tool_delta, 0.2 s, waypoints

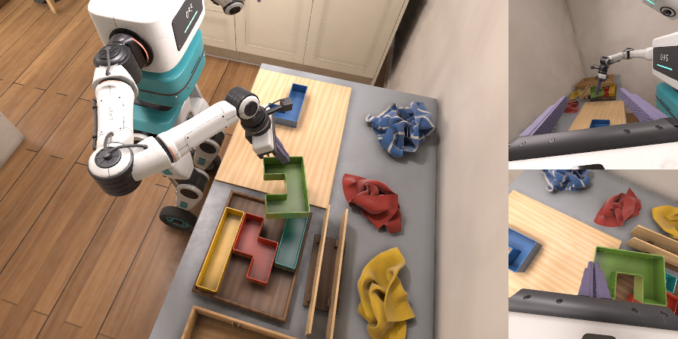R 88 802 528, 44 90 3, 4 1 -100, 3. L 86 601 988, -1 10 -99, -100 7 1, 128. Base. Camera 935, 0 85 52, 100 0 0

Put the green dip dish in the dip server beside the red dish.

R504526498491500517498 L500500500 B500500500
